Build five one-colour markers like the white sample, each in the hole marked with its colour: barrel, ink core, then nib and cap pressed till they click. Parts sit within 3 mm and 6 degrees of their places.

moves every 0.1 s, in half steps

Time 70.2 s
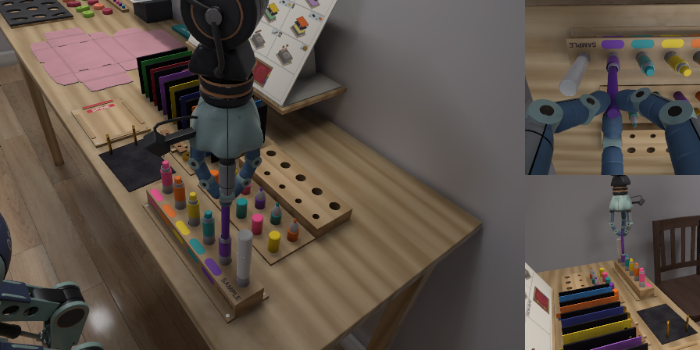C540 R495593350500600500487500599007t500489646i510505646m489506646e421487361

R500562500
R500574500
R500574500
R500558500
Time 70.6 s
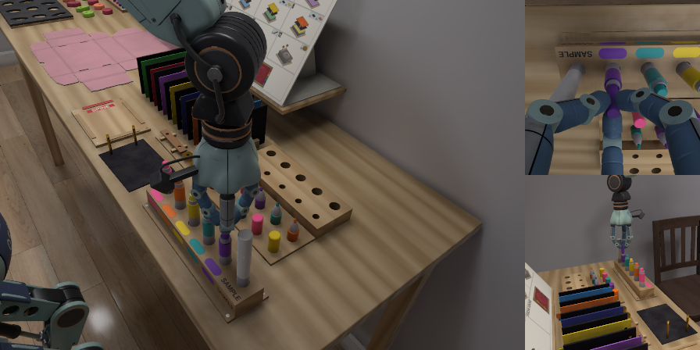C540 R495608350500600500487500599007t500489646i510505646m489506646e428492360

R500538500
R498520500
hold
hold
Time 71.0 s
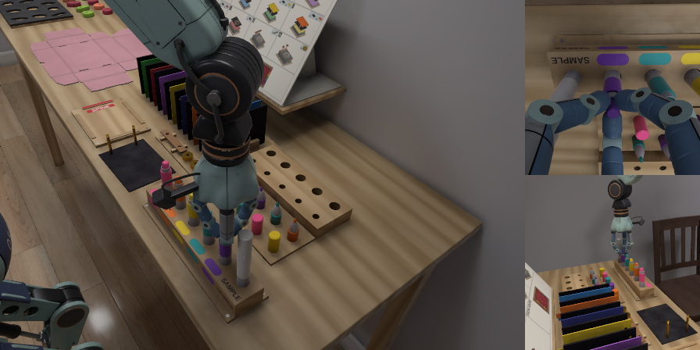C540 R495613350500600500487500599007t500489646i510505646m489506646e431493360

hold
R500502500t500505498i493496497m507496497
R500500500t500499500i499500500m501500500
Rt500498500i502501500m498501500
R500492500t500496500i503502500m497502500
R500468500t500493500i507504500m494504500
R504444504i506504500m494504500
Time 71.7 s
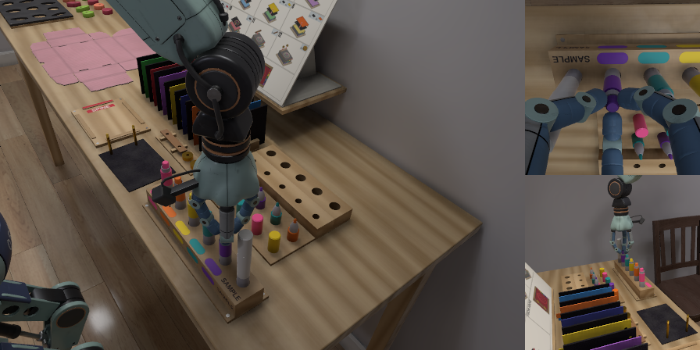C540 R495610350500600500487500599015t500484646i513507647m486508646e429492360

R525442520m497502500
R553458538t500497500i503502500m498501500
R572484551
R578504557
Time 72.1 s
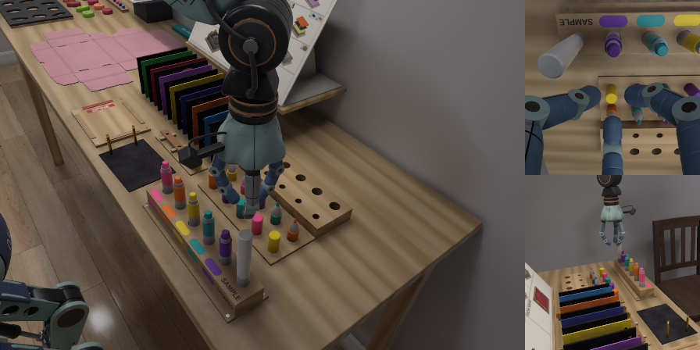C540 R505601358500600500487500599025t500479646i518510647m482510646e431494363

R576522557
R572536553
R561556546
R549572537
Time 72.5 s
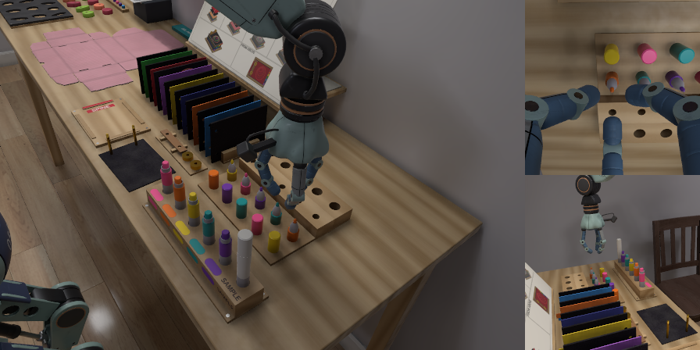C540 R520609369499600500487500599026t500479646i519511647m482510646e444506367

R529572520
R515562509
R504536502
hold
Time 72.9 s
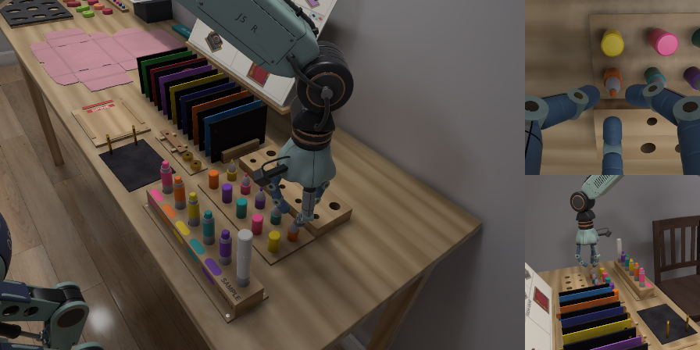C540 R524621372500600500487500599026t500479646i519511647m482510646e450514368

hold
hold
R500500500
R500502500
R500516500
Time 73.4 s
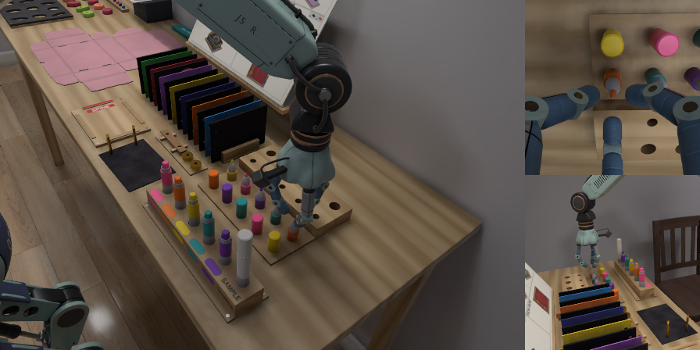C540 R524622372500600500487500599026t500479646i519511647m482510646e450514368

R500532500
R500542500
R500540500t500505500i495497500m504498500
R500526500
